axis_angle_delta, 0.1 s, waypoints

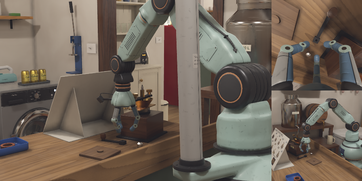R 527 105 68, 0 -1 -100, 49 -87 1, 46, tips 0 -31 146, 26 15 147, -28 16 147. Base. Camera -766 710 457, 88 -45 -17, -46 -89 -1

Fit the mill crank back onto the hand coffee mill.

position: 0.0 0.0 -0.6; rotation: -0.10 -0.05 -0.99 0.6; gripper: 4.7; thumb: 0.0 -0.1 0.0; index: 0.1 0.1 0.0; middle: 0.0 0.0 0.0
base: 0.0 0.0 0.0
